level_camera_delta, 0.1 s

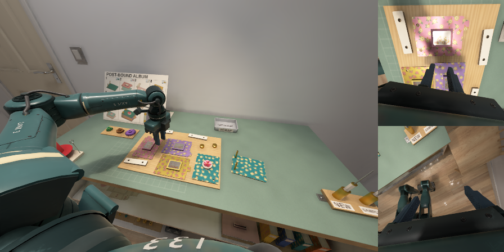R 459 201 -29, 0 100 0, 87 0 -49, 110. L -129 384 423, -5 100 2, 45 0 89, 31. Base. Head 29 36. Camera 453, 0 59 81, 100 0 0

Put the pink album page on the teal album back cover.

R500500500 L458502515499483497500 B500500500
